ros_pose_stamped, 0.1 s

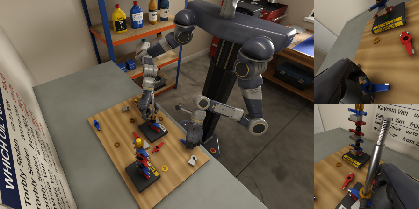R 460 10 136, -12 45 -88, 97 26 0, 23, tips 17 20 106, 17 73 108, 6 43 74, -10 41 65, -21 39 59. L 373 200 36, 0 0 -100, -80 -60 0, 11, tips 15 -27 124, 16 -63 125, 7 -44 69, -10 -40 61, -21 -40 56. Base. Camera 792 462 808, -43 -55 -72, -79 61 1
right_pose: {position: {x: 0.4602, y: 0.0098, z: 0.1358}, orientation: {x: -0.591, y: -0.770, z: -0.147, w: 0.191}}
right_gripper: {position: 0.0228}
right_thumb: {thumb_x: 0.0167, thumb_y: 0.0203, thumb_z: 0.1063}
right_index: {index_x: 0.0167, index_y: 0.0727, index_z: 0.1081}
right_middle: {middle_x: 0.0063, middle_y: 0.0435, middle_z: 0.0739}
right_ring: {ring_x: -0.0100, ring_y: 0.0409, ring_z: 0.0650}
right_little: {little_x: -0.0215, little_y: 0.0394, little_z: 0.0590}
left_pose: {position: {x: 0.3731, y: 0.2004, z: 0.0362}, orientation: {x: -0.894, y: 0.448, z: 0.000, w: 0.000}}
left_gripper: {position: 0.0109}
left_thumb: {thumb_x: 0.0153, thumb_y: -0.0274, thumb_z: 0.1239}
left_index: {index_x: 0.0157, index_y: -0.0627, index_z: 0.1252}
left_middle: {middle_x: 0.0067, middle_y: -0.0440, middle_z: 0.0694}
left_ring: {ring_x: -0.0096, ring_y: -0.0402, ring_z: 0.0615}
left_little: {little_x: -0.0210, little_y: -0.0395, little_z: 0.0559}
base: {forward: 0.0000, left: 0.0000, turn_left: 0.000}

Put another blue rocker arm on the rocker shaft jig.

right_pose: {position: {x: 0.4631, y: -0.0054, z: 0.1457}, orientation: {x: -0.599, y: -0.763, z: -0.149, w: 0.190}}
right_gripper: {position: 0.0230}
right_index: {index_x: 0.0171, index_y: 0.0722, index_z: 0.1081}
right_middle: {middle_x: 0.0063, middle_y: 0.0435, middle_z: 0.0738}
right_ring: {ring_x: -0.0101, ring_y: 0.0409, ring_z: 0.0648}
right_little: {little_x: -0.0214, little_y: 0.0390, little_z: 0.0594}
left_pose: {position: {x: 0.3804, y: 0.2012, z: 0.0520}, orientation: {x: -0.912, y: 0.411, z: 0.001, w: 0.000}}
left_gripper: {position: 0.0000}
left_thumb: {thumb_x: 0.0160, thumb_y: -0.0382, thumb_z: 0.1212}
left_index: {index_x: 0.0170, index_y: -0.0536, index_z: 0.1226}
left_middle: {middle_x: 0.0067, middle_y: -0.0439, middle_z: 0.0670}
left_ring: {ring_x: -0.0097, ring_y: -0.0402, ring_z: 0.0590}
left_little: {little_x: -0.0208, little_y: -0.0395, little_z: 0.0546}
base: {forward: -0.0001, left: 0.0001, turn_left: 0.000}
